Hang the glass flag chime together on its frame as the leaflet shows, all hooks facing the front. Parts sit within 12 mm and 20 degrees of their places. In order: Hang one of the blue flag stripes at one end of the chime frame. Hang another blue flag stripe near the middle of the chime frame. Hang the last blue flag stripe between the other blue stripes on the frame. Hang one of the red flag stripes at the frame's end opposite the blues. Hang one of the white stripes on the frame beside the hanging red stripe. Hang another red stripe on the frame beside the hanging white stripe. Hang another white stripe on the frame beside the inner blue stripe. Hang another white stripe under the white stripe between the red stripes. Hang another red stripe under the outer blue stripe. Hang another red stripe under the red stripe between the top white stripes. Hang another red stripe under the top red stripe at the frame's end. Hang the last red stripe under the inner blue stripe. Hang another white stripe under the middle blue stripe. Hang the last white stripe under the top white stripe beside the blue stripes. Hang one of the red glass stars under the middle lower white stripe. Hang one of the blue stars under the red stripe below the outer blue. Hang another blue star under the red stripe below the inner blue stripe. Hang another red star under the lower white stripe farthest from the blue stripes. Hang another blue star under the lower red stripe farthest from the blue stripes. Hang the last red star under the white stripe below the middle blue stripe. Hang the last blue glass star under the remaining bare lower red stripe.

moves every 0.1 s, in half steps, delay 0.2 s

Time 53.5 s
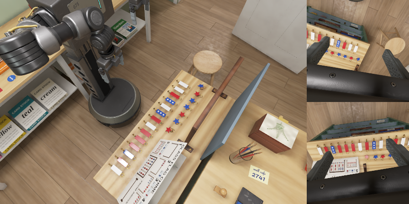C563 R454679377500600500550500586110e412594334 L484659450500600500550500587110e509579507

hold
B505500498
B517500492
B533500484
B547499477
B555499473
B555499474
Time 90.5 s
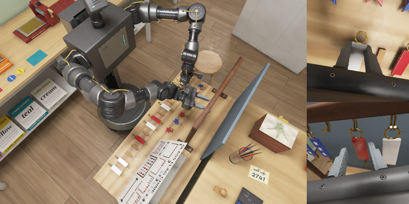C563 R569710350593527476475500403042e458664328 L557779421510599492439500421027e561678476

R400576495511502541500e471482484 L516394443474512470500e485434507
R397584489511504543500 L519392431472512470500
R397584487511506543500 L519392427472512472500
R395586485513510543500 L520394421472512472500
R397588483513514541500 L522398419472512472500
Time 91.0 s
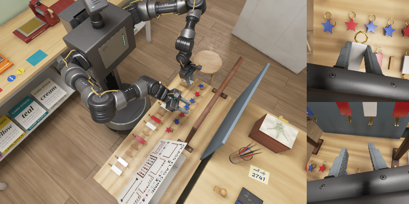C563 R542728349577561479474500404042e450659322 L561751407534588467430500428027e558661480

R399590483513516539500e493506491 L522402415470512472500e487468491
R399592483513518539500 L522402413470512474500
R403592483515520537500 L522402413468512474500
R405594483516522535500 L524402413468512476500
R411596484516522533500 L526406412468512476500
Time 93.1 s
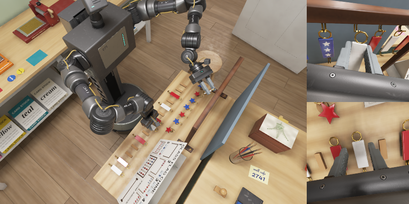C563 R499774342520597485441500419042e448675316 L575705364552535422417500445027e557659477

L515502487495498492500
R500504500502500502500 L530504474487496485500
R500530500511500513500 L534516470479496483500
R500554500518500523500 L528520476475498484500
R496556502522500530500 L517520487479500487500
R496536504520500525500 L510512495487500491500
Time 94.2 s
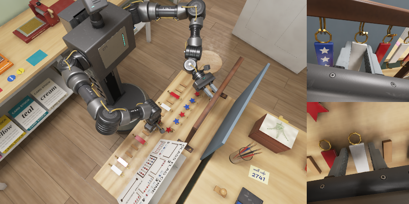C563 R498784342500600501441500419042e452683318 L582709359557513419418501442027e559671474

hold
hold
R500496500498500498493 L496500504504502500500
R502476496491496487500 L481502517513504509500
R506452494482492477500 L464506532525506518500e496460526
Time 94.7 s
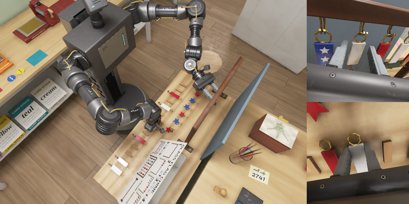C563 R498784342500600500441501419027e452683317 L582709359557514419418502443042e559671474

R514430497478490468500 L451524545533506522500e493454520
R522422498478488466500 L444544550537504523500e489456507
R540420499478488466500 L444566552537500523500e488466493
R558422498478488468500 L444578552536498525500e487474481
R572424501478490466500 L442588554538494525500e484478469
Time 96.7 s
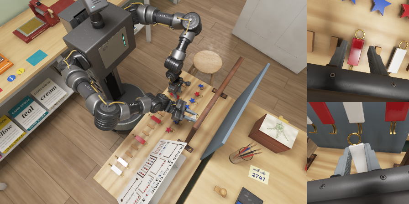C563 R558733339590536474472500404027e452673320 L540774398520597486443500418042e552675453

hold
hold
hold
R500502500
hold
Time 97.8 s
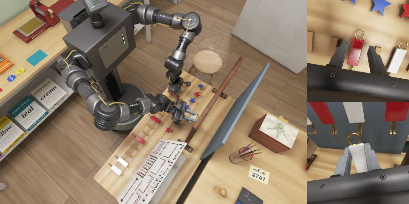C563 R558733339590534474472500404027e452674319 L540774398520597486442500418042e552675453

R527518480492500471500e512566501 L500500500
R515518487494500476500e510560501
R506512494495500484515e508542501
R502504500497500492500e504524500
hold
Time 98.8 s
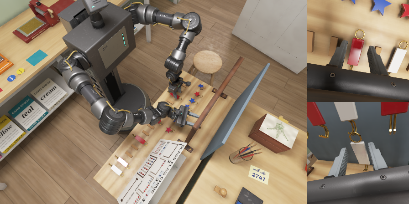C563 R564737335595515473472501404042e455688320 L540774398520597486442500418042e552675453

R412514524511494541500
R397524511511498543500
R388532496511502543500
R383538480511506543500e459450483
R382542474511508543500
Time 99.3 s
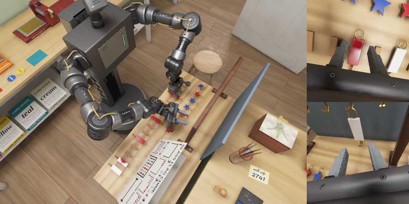C563 R542742339585549479476501403042e441680310 L540774398520597486442500418042e552675453

R384542468511510541500
R386544464513512541500
R386546462513516541500
R387548460513518539500e465478490
R388552460513520537500e467484490
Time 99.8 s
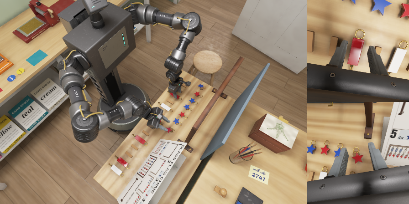C563 R515752332563575480468501405042e430672306 L540774398520597486442500418042e552675453

R393556458515522537500
R395562459518524535500
R402566461518526533500
R424570471518526531500
R447564482516524527500
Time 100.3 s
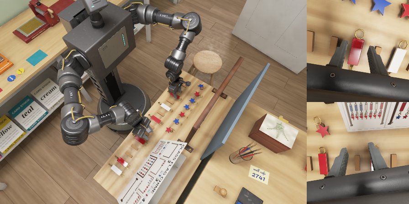C563 R489766322534592482451501413042e421673303 L540774398520597486442500418042e552675453

R472544492511516519500
hold
hold
hold
hold
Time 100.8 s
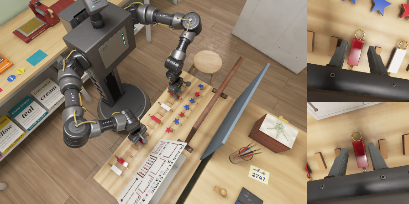C563 R482774319520597486441500419042e422677302 L540774398520597486442500418042e552675453

hold
hold
hold
R500498500
hold
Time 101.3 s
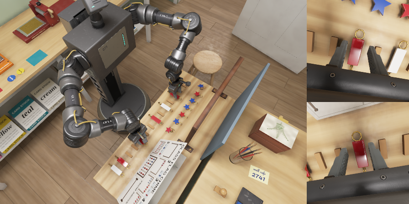C563 R482774319520597486441500419042e423677302 L540774398520597486442500418042e552675453

hold
hold
hold
hold
hold
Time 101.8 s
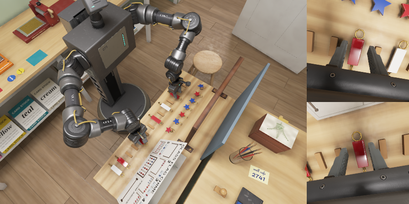C563 R482774319520597486441500419042e423677302 L540774398520597486442500418042e552675453

R500530500511500513500 L500530500509500513500
R498556500520502525500 L500556498518500525500
R498562502524502530500 L498562500522502532500
R498540504518500525500e543518515 L498540500518502527500
R496516504511500515500e529504512 L496516504511502517500
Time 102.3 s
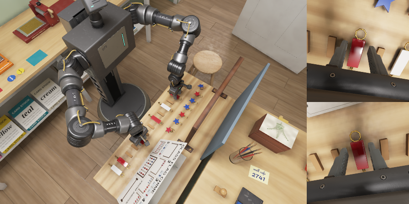C563 R482782319507600495440501420042e428681304 L540782398507600495442500418042e552681451

hold
hold
R500498500500500500484 L500500500500500498484
hold
L500500500500500500500
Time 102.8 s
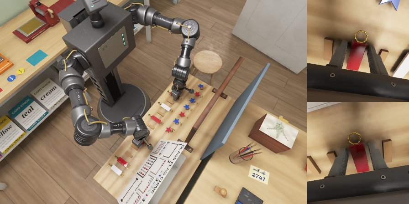C563 R481784320500600500440500420042e431682305 L539784399500600500441500419038e551683450

hold
hold
R500500500
R500496500498500498493 L500496500498500498493
R502476498493496489500 L504476498491502487500
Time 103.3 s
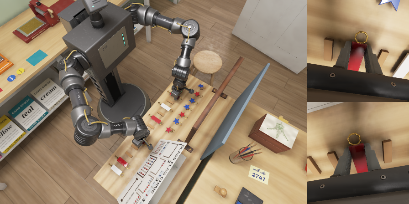C563 R481784319500600500440500420028e432682305 L539784399500600500441500419028e551683450

R508450497485492479500 L508450497484502477500
R520428503480490473500 L514430497478504470500
R535416514478490470500 L524420500476504468500e504436528
R560416528480490471500 L546420501476504468500e505436536
R581422540480490471500 L564420502474504468500e509440549
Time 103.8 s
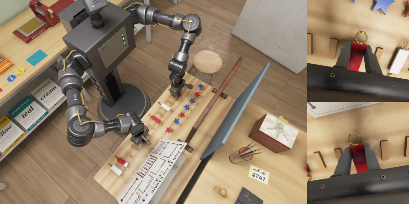C563 R484774319514599491445500417027e426677304 L541775398515598489440500420027e552677453

R595432547482490471500 L578424507474504470500
R601436551482488469500e558468534 L584428508474504470500
R603442549482488469500 L588434510476504470500
R605444549482490467500 L590438508474504468500
R605452549484490467500 L594442509474504468500
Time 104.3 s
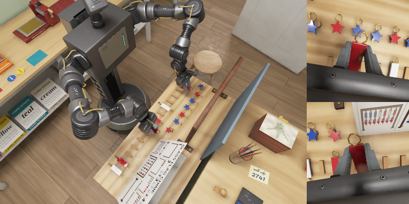C563 R507755331542588477453500412027e436666311 L560755399541585467437500422027e556663469

R609452552484490467500 L596444507474504468500
R609454550484490469500e559498542 L596448507474504470500
R609454548486490467500e557500544 L596450505474504470500
R609456546486490465500 L596452503472504470500e516536591
R611458544486488465500 L596454499472506470500e512540587
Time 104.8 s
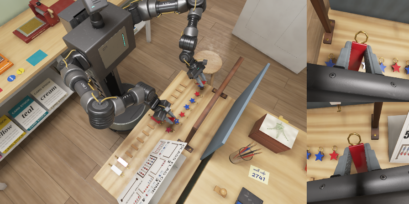C563 R533744343566570472460500408027e451665321 L583742401559563449434500425027e561666489

R614460538486488465500 L585462494472506470500
R616464532486490465500 L571470491474504472500
R605470517488490465500 L541484493481502481500
R586478502490490467500 L516492495
R549484491494492477500
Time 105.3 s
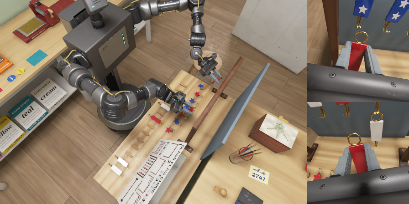C563 R560735352585545472469500405027e462671330 L602733401568537437432501426027e563676503

R519492493
hold
hold
hold
hold
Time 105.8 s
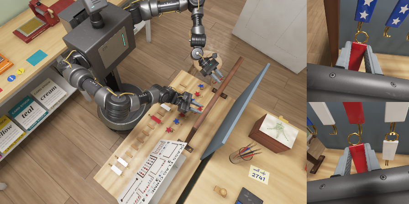C563 R567733352590536474472500404027e463673330 L602733400569536437432500427027e563677504

R498500498
R496500498
hold
hold
hold
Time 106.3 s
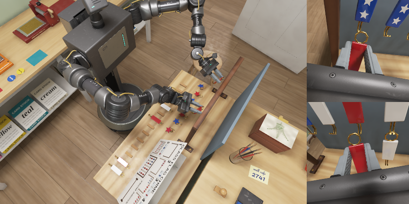C563 R566733351590536474472500404027e463673329 L602733400569536437432500427027e563677504

R515504489497502490500e508506507 L517504485492500493500e502530494
R532508478493502481500e515520511 L532510472485498487500e505558486
R538518477492500473500e517540509 L538520469479498483500e505574480
R531520480492500471500e514552507 L532522476479500481500e504574478
R517520487494500477500e512548505 L517518487483500481500e501564484
R506510494495500484515e508536505 L506512496489500485515e498554494
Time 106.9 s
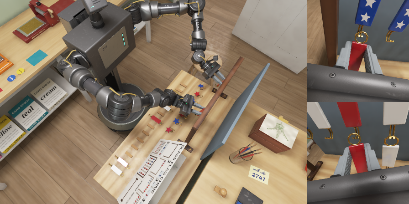C563 R572735348593524472471500404027e465680331 L607736396571524434433499426027e564688500

Le500526496
R498502502 L500502500496500498500
hold
R496502502 L496500502500500502500
R479502511503498510500e481500479 L481500515508504507500
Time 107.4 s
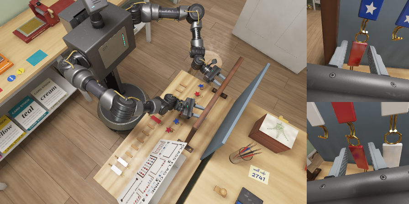C563 R574737347595514472471501404042e466684332 L609738395573514433432500426042e564695499

R456504521507496521500e459502455 L460500525513510513500
R430504523508494527500 L433506511519512517500
R411510516508494527500 L411514488521512519500
R398514495508496527500 L396524463521510519500
R390522472508498529500 L389528452521510519500
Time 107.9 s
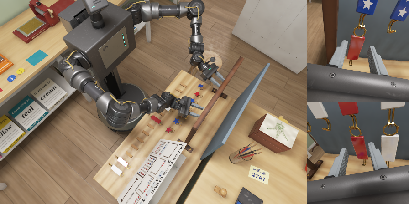C563 R564738351593528475474500403042e458684323 L600739397567526431428499430042e564689504

R387522456508498531500e424474445 L387528448523508520500e500470414
R389524450508500531500e425466455 L389526448523504518500e490462391
R390524444508502529500e423464459 L389528448525502518500
R392528438508504529500 L389532448525500520500
R394528435508506529500 L393530450525498520500
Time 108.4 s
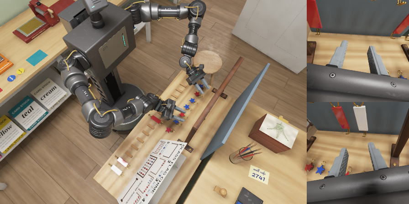C563 R541743344585548479476500403042e443679312 L576744387558546432424499435042e564684489

R396528435508508531500 L393532450523496520500
R396528433508508529500e422474474 L391534450523494520500
R397528431508510529500 L393534450523492520500
R399528429508512527500 L393536450523490518500e415476372
R401528429510512527500 L393538450523488518500e404470379
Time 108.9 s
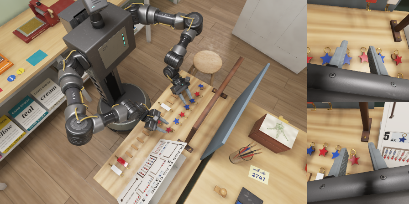C563 R513750327569569479471500404042e420672302 L547753373548568445425499433042e551679449

R401530429510512527500 L395538451521488517500e396472386
R401530429510514527500 L395540451519486519500e401494403
R405530431510514525500 L397544451517486519500
R405532429510514523500 L403552455517484519500
R405536429510516523500e430530491 L418558462517484519500
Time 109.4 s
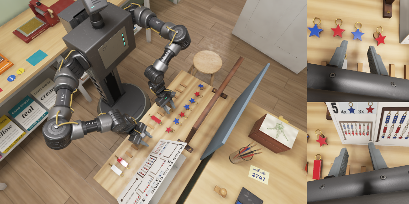C563 R489757309550584479461500408042e402672299 L522762360541583462433500426042e528677423

R405538427510518523500e440530494 L440558474515484517500
R409542429510518523500e450526497 L467538486509490513500
R414546434511518521500e464520499
R428552447513518521500e476526498
R447552460513518517500e496528498
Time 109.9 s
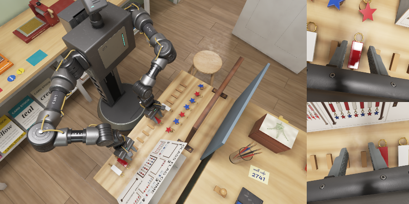C563 R466766292531593481449500414042e388678297 L507774353533591477441500419042e515685414

R471536478507512513500e508524497 L502500500
Re506510498
hold
hold
R500498502
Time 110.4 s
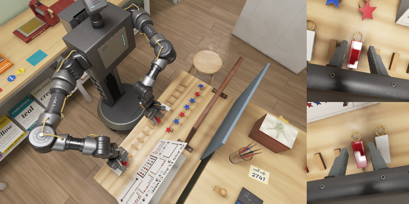C563 R457775285520597485440500420042e388682297 L507774353533591476441500419042e516686414

hold
R500506500502500502500 L500504500502500502500
R500530500511500513500 L500530500509500513500
R500552500518500523500 L502556500516500523500
R500554500522498528500 L500558502520500527500
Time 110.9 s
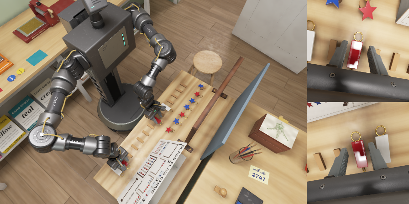C563 R457775285519597486440500420042e390683297 L507774353532592477441500419042e516687414

R500538502520498525500 L498538502518500525500
R498516504513500515500 L494516502511500517500
hold
L498498502
R498498502500500500484 L500498500500500500484
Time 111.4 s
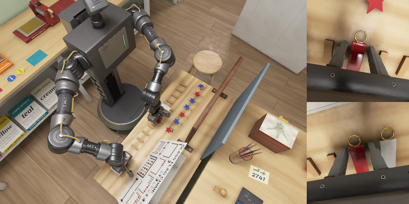C563 R457785285501600501441501419042e404685297 L506784353514598489441500419042e515694414

R500500500
L502500500
hold
R500496500498500500493 L500494502498500498493
R502474498493498491500 L502474498491504487500
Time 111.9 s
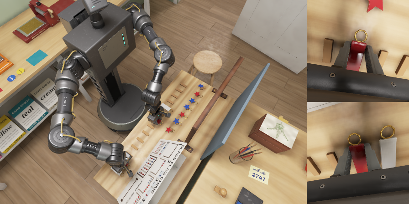C563 R457784285501600501441501420028e404685297 L506784353514598490441500419028e515693414

R508450499485496481500 L508450497484508477500
R520426507480496475500 L522424502476512470500
R537418521480498473500e452462503 L539410511474512468500
R560418536482498473500e480464505 L569410523474512468500
R579426548482496475500 L590418530474512470500e562428554
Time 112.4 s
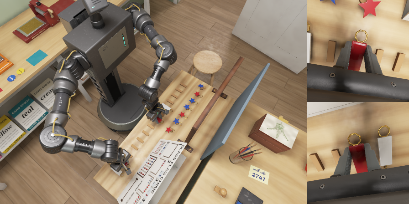C563 R459775286513599491442500418027e394680297 L509774353528593477437500422027e520684417

R590436554482496475500 L602426537474512472500e572440565
R596442557482496473500 L606432537474512472500e573450573
R596448559482496473500 L608440540472512472500
R598450559482496473500 L612442540472510472500
R602452559482498473500 L613446540470510474500
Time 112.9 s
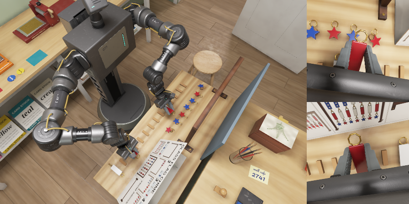C563 R476759296532592478444500417027e398674298 L528756360544578457430500429027e533672429

R602456559482498473500 L614448538470512474500
R602458559482496473500 L614452538470514476500e581504636
R604458557482496473500 L612454538470512476500e578524654
R603460553484496473500 L610456534470512476500e571554663
R599464551484496473500 L606460531469512478500e559586660
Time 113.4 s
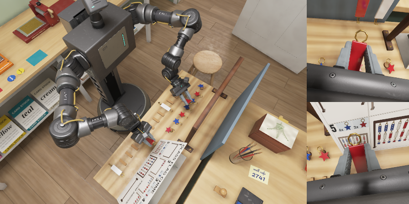C563 R503747312555576466447500415027e421671303 L558742370555552434423500436027e555670463

R601466549484496473500 L603462521467512478500e539592631
R605464547484498473500 L592464510465512478500
R609464542484498473500 L562474502473510480500
R610468534484496473500e573514541
R603474519482496471500e554520532
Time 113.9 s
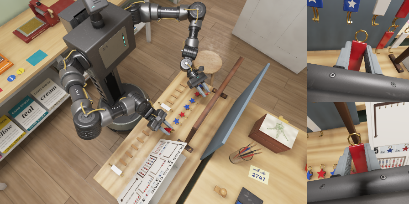C563 R528738325571557458449500414027e441671312 L582733377555523420418500443027e564687489

R590478502484496471500e535518520
R557486492487498479500e513514509
hold
hold
hold
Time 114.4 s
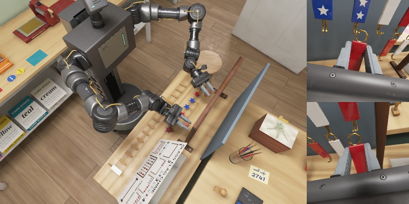C563 R548733328581537454451500413027e450675318 L584733376555519418417501445027e564688489

hold
R500500500
R502500498 L502500500
R515504491496498494500 L515502489494498498500
R532510478493498485500 L530506476486496493500
